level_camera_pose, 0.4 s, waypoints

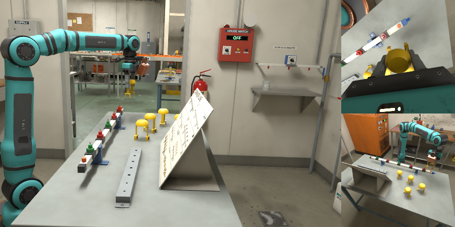R -213 229 1549, 1 100 1, 29 -1 96, 58. Camera 446, 1 24 97, 100 -4 0
R447557637501600501529499596058

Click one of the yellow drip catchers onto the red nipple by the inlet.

R434569628500600500503500600048
